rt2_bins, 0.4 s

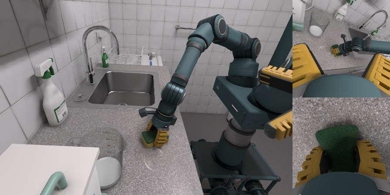R 569 263 927, 27 12 -96, 39 -92 0, 47. L 392 457 1232, 84 -42 -35, -27 -87 40, 87. Camera 613 709 1376, -1 -86 -52, -100 -2 4

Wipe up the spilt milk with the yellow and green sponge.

0 130 85 154 128 127 122 126 128 128 128 128 128 128 1
